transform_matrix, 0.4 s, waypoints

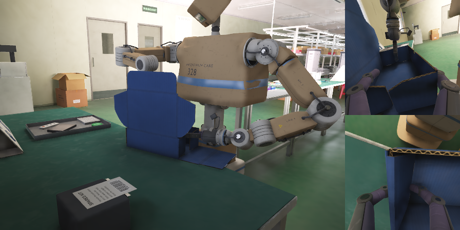R 368 -97 832, 17 3 -98, -30 95 -2, 29, tips 0 -23 144, 0 22 144. L 286 83 864, 23 -97 -9, -96 -21 -20, 112, tips 0 69 146, 0 -60 146. Base. Camera 950 749 1159, -65 -73 -23, -75 66 1
right matrix: -0.938 -0.299 0.175 0.368 -0.298 0.954 0.029 -0.097 -0.175 -0.025 -0.984 0.832; gripper: 0.029; thumb: 0.000 -0.023 0.144; index: 0.000 0.022 0.144
left matrix: -0.170 -0.957 0.234 0.286 -0.135 -0.212 -0.968 0.083 0.976 -0.196 -0.093 0.864; gripper: 0.112; thumb: 0.000 0.069 0.146; index: 0.000 -0.060 0.146
base: 0.000 0.000 0.000

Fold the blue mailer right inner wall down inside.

right matrix: -0.935 -0.287 0.206 0.367 -0.312 0.945 -0.098 -0.096 -0.167 -0.156 -0.974 0.822; gripper: 0.011; thumb: 0.000 -0.017 0.144; index: 0.000 0.022 0.145
left matrix: -0.137 -0.963 0.233 0.286 -0.122 -0.217 -0.969 0.082 0.983 -0.161 -0.088 0.858; gripper: 0.097; thumb: 0.000 0.067 0.147; index: 0.000 -0.055 0.147
